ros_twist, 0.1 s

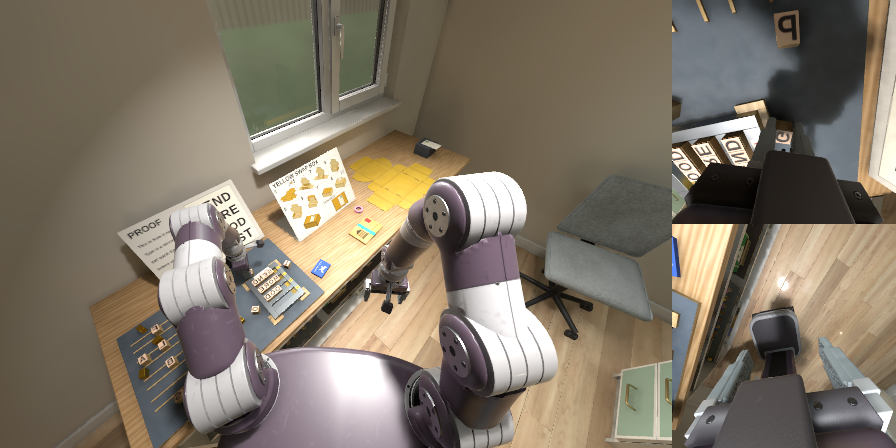R 329 -117 179, 0 0 -100, 0 -100 0, 94. L 455 401 43, 0 0 -100, 90 44 0, 24. Base. Camera 21 7 853, 67 5 -74, 8 -100 0

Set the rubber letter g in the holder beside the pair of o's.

right_twist: {linear: {x: 0.000, y: 0.000, z: 0.000}, angular: {x: 0.00, y: 0.00, z: 0.00}}
right_gripper: {position: 0.094}
left_twist: {linear: {x: 0.017, y: 0.017, z: 0.007}, angular: {x: 0.00, y: 0.00, z: 0.00}}
left_gripper: {position: 0.012}
cmd_vel: {linear: {x: 0.000, y: 0.000}, angular: {z: 0.00}}
